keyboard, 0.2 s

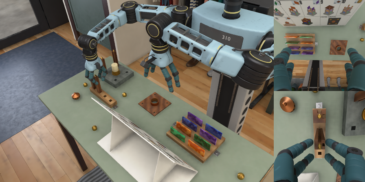R -279 764 947, 0 100 0, 75 0 67, 24, tips 19 -20 131, 19 20 130, -19 19 131, -19 -20 131. L 38 581 692, 0 100 0, -67 0 74, 112, tips 19 66 131, 19 -66 131, -19 -66 131, -19 66 131. Base. Camera 895, -6 67 74, 100 10 0

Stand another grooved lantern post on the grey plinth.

R> f1 x7 thumb 0 4 0 index 0 -2 0 middle 0 -4 0 ring 0 3 0
